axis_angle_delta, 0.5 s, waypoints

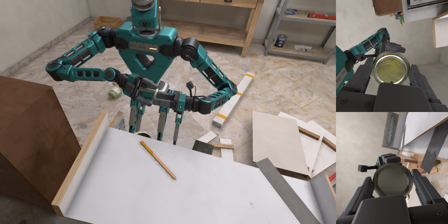R 338 122 282, 18 97 -19, 38 -24 -89, 79. L 335 147 267, 9 -100 3, 93 10 36, 73. Camera 976 353 846, -69 -17 -70, -26 96 3

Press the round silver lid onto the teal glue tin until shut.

right position: 0.0 0.0 0.0; rotation: 0.18 0.98 0.01 0.5; gripper: 7.0
left position: 0.0 0.0 0.0; gripper: 9.4
